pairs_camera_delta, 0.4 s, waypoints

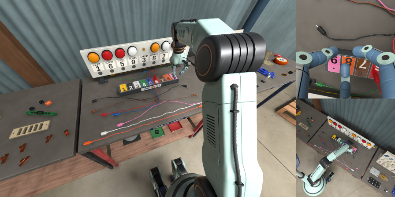R 188 -164 690, 14 64 76, -99 2 17, 29, tips 0 -23 146, 20 11 147, -20 11 146. Base. Head -18 50. Camera 567, 0 -65 -76

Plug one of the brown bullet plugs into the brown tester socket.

position x=+57 y=+54 z=-11 rotation rx=+0.7 ry=+15.1 rz=-20.8 grip=-1 thumb thumb_x=+0 thumb_y=+0 thumb_z=+0 index index_x=+0 index_y=+0 index_z=+0 middle middle_x=+0 middle_y=+0 middle_z=+0 | base forward=+0 left=+0 turn_left=+0.0 | head pan=+0.1 tilt=+0.0
